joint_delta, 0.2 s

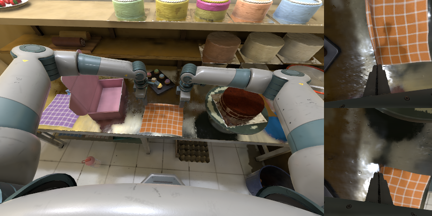R joints 76 28 -93 102 72 -82 -12, 588 -97 65, 6 0 -100, -100 4 -6, 2. L joints 86 30 -108 102 -101 70 -18, 595 133 64, 6 0 -100, -100 4 -6, 2. Torso joints 777. Base. Head 3 54. Camera 130 4 672, 58 3 -82, 5 -100 0

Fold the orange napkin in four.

R504515500569477486553498 L511518498570467510558498 B500500500
